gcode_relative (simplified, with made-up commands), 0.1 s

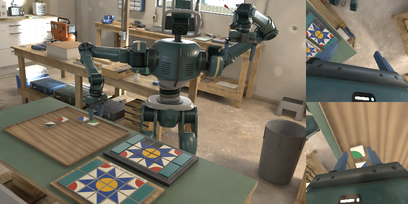R 205 -427 64, 0 0 -100, 79 -61 0, 57. L 349 242 458, 1 0 -100, 0 100 0, 110. Base. Camera 1681 -238 750, -93 7 -37, 5 100 7

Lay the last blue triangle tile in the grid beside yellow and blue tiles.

T1 G91 G1 X-15.5 Y-19.1 Z-4.3
